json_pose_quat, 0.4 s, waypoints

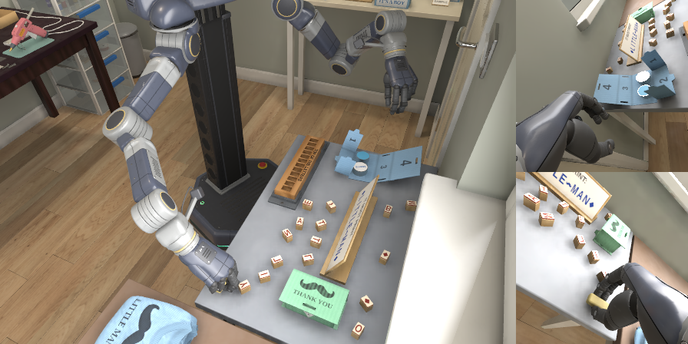R 600 -485 16, -1 0 -100, 91 41 -1, 14, tips 15 31 124, 24 60 126, 7 60 126, -10 42 56, -22 41 51. L 527 214 115, 8 -5 -100, -85 51 -9, 34, tips 15 -22 124, 24 -71 126, 6 -71 125, -10 -41 65, -21 -39 59. Base. Camera 1027 -681 779, -58 44 -69, 64 76 -6
{"right": {"position": [0.600, -0.485, 0.016], "rotation": [0.002, -0.542, -0.840, 0.002], "gripper": 0.014, "thumb": [0.015, 0.031, 0.124], "index": [0.024, 0.060, 0.126], "middle": [0.007, 0.060, 0.126], "ring": [-0.010, 0.042, 0.056], "little": [-0.022, 0.041, 0.051]}, "left": {"position": [0.527, 0.214, 0.115], "rotation": [0.022, -0.493, 0.869, -0.039], "gripper": 0.034, "thumb": [0.015, -0.022, 0.124], "index": [0.024, -0.071, 0.126], "middle": [0.006, -0.071, 0.125], "ring": [-0.010, -0.041, 0.065], "little": [-0.021, -0.039, 0.059]}, "base": [0.000, 0.000, 0.000]}

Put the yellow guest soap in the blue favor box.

{"right": {"position": [0.600, -0.484, 0.035], "gripper": 0.000, "thumb": [0.016, 0.039, 0.122], "index": [0.023, 0.055, 0.124], "middle": [0.006, 0.056, 0.124], "ring": [-0.010, 0.044, 0.055], "little": [-0.021, 0.041, 0.052]}, "left": {"index": [0.024, -0.071, 0.125], "ring": [-0.010, -0.041, 0.066]}}
